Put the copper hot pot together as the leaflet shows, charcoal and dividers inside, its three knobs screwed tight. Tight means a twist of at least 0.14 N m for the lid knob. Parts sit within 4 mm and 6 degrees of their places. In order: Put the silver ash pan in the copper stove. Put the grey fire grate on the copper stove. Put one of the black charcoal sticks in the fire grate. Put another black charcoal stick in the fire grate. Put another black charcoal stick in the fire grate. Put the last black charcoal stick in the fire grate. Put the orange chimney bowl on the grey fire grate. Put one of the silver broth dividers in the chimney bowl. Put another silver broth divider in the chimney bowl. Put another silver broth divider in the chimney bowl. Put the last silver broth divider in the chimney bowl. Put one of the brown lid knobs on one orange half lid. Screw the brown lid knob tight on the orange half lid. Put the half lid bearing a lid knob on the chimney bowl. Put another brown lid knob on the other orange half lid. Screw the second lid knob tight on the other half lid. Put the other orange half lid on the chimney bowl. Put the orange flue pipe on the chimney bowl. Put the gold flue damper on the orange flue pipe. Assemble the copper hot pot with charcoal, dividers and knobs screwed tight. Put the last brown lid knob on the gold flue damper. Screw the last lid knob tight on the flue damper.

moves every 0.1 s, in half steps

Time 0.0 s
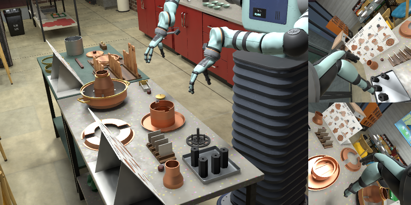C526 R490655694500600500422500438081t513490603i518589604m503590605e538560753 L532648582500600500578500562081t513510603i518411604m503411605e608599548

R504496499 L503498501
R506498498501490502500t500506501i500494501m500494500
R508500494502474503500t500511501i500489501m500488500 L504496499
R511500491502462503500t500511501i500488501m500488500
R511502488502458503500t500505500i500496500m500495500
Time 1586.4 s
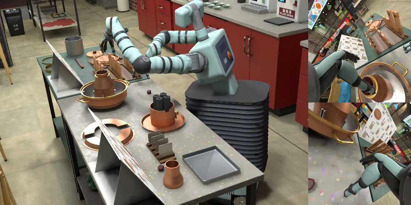C526 R464714783500600500405500532081t513489603i518589604m504590605e507672848 L425660748501600501564500424081t513511603i518411604m503410606e474656680

hold
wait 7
B496504500
B486514500
B477522499
B474525499
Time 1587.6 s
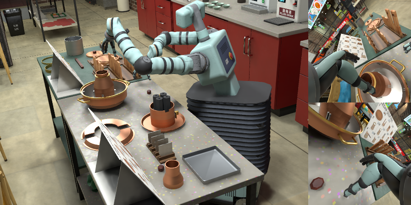C526 R467715777500600499405500532081t513489603i518589604m504590605e510672841 L428660742501600500564500423081t513511603i518411604m503410606e478656672

B479521500
B489512500
hold
hold
hold
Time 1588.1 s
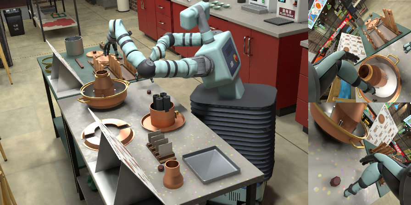C526 R470715769500600500405500532081t513489603i518589604m504590605e513673834 L431661734501600500564500423081t513511603i518411604m503410606e480656666

hold
hold
hold
hold
hold
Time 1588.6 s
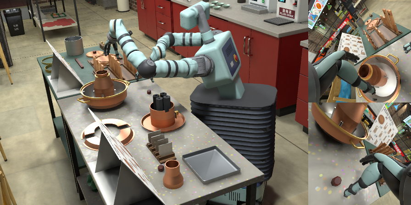C526 R470714769500600500405500532081t513489603i518589604m504590605e513672833 L431660734501600501564500423081t513511603i518411604m503410606e480656665

hold
hold
hold
hold
hold
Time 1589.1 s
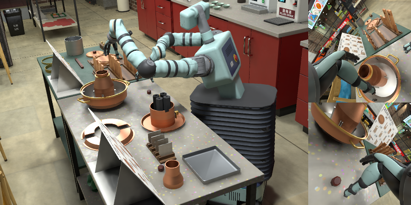C526 R470714769500600500405500532081t513489603i518589604m504590605e513672833 L431660734501600501564500423081t513511603i518411604m503410606e480656665

hold
B503498500
B511490500
B520480500
B525475500
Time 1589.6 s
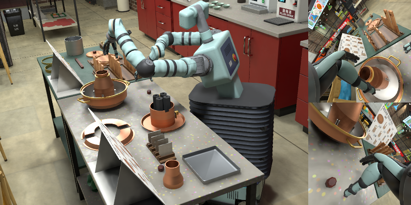C526 R468714774500600501405500532081t513489603i518589604m504590605e510673840 L429660738500600501564501423081t513511603i518411604m503410606e477656671

B523478500
B513488500
hold
hold
hold
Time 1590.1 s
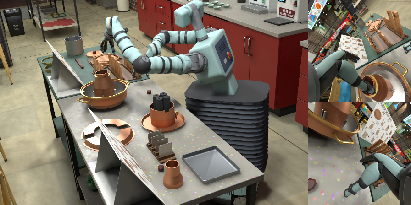C526 R465714782500600500405500532081t513489603i518589604m504590605e507672847 L426660747500600501564501423081t513511603i518411604m503410606e475656678

hold
hold
hold
hold
hold
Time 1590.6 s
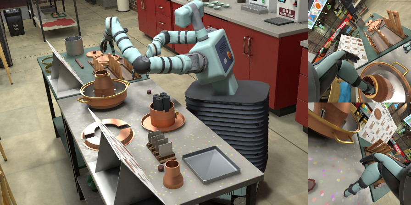C526 R464714783500600500405500532081t513489603i518589604m504590605e507672847 L425660748501600501564500423081t513511603i518411604m503410606e474656679

hold
hold
hold
hold
hold
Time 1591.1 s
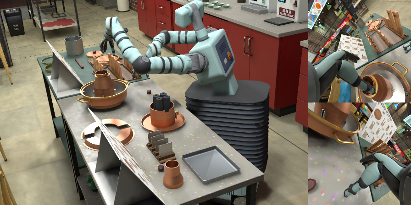C526 R464714783500600500405500532081t513489603i518589604m504590605e507672847 L425660748501600500564500423081t513511603i518411604m503410606e474656679

hold
hold
hold
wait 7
B496504500
B488513500
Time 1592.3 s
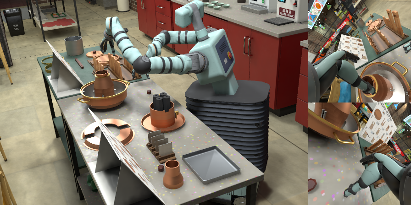C526 R464714782500600500405500532081t513489603i518589604m504590605e507672846 L425660747501600500564500423081t513511603i518411604m503410606e475656678

B479521501
B476524501
B481520500
B491510500
hold
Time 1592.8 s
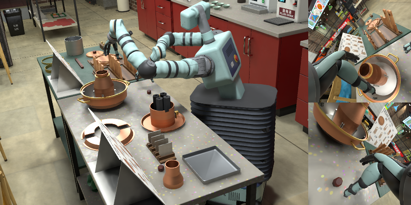C526 R470714767500600501405499532081t513489603i518589604m504590605e512672833 L431660731500600501565501424081t513511603i518411604m503410606e480656665

hold
hold
hold
hold
hold
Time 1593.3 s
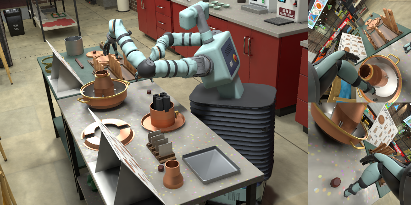C526 R470714768500600500405500532081t513489603i518589604m504590605e512672833 L431660733500600501565500424081t513511603i518411604m503410606e480656665

hold
hold
hold
hold
hold
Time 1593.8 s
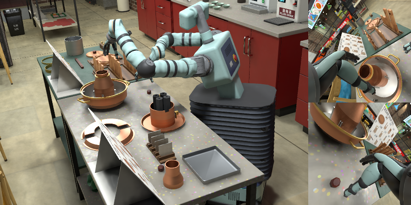C526 R469714769500600500405500532081t513489603i518589604m504590605e512672833 L430660734501600501564500424081t513511603i518411604m503410606e480656665

hold
B502498500
B509490500
B519479500
B525474500
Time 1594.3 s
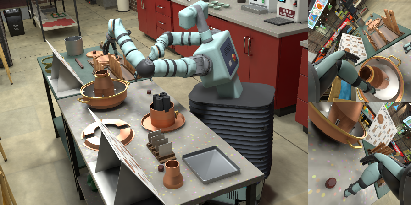C526 R468714773500600501405500532081t513489603i518589604m504590605e510672840 L429660738500600501565501424081t513511603i518411604m503410606e477656672

B523476499
B514484499
hold
hold
hold
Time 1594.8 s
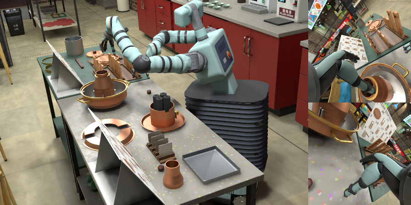C526 R464714784500600500405500532081t513489603i518589604m504590605e507672848 L425660750500600500564500423081t513511603i518411604m503410606e475656680

hold
hold
hold
hold
hold
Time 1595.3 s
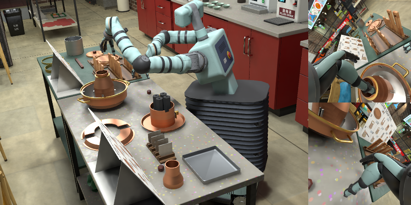C526 R464714784500600500405500532081t513489603i518589604m504590605e507672849 L425660749501600500564500423081t513511603i518411604m503410606e474656680

hold
hold
hold
hold
hold
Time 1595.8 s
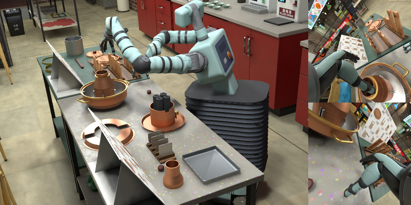C526 R464714784500600500405500532081t513489603i518589604m504590605e507672849 L425660749501600500564500423081t513511603i518411604m503410606e474656680

hold
hold
hold
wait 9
B498502500
B491510500
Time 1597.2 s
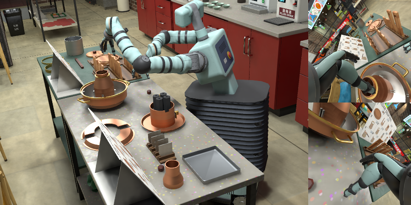C526 R464714784500600500405500532081t513489603i518589604m504590605e507672848 L425660749501600500564500423081t513511603i518411604m503410606e474656680

B482520501
B476526501
B477525501
B486516501
hold
